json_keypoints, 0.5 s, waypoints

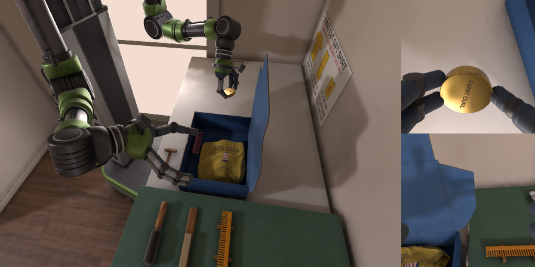R 594 -315 301, 87 37 -34, 39 -92 0, 117, tips 0 -67 146, 12 66 147, -12 66 147. L 503 132 128, 23 9 -97, -8 -99 -11, 42, tips 0 29 145, 12 -30 146, -12 -30 146. Base. Camera 773 -562 730, -33 56 -76, 87 49 -2
{"right": {"points": [490.2, -358.8, 341.6, 567.6, -252.0, 301.0, 620.8, -377.8, 301.0], "thumb": [0.0, -67.5, 145.5], "index": [11.5, 66.1, 147.1], "middle": [-11.5, 66.3, 146.5]}, "left": {"points": [475.6, 122.1, 244.0, 501.0, 101.7, 124.5, 505.7, 162.9, 131.0], "thumb": [0.0, 29.2, 144.6], "index": [11.5, -29.6, 146.4], "middle": [-11.5, -29.8, 146.1]}, "base": [0.0, 0.0, 0.000]}

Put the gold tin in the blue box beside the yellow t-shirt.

{"right": {"points": [490.1, -359.3, 341.5, 567.6, -252.6, 300.9, 620.6, -378.0, 300.9], "index": [11.5, 66.0, 147.1], "middle": [-11.5, 66.3, 146.6]}, "left": {"points": [496.2, -23.1, 240.0, 506.8, -12.1, 118.7, 533.1, 24.3, 133.5], "thumb": [0.0, 17.4, 141.7], "index": [11.5, -18.9, 144.4], "middle": [-11.5, -20.0, 144.1]}, "base": [0.0, -0.1, 0.000]}
